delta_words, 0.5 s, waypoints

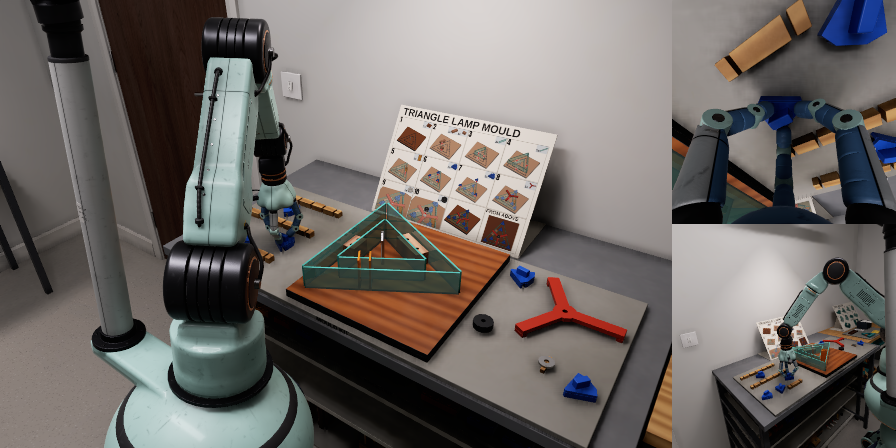R -170 711 1136, 1 100 0, 14 0 99, 26, tips 0 -21 146, 18 10 146, -18 10 146. Base. Camera 756, -2 52 86, 100 5 0

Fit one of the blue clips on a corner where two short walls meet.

R right 0 tipaway 0 close 9t500505500i495497500m505497500 B500500500
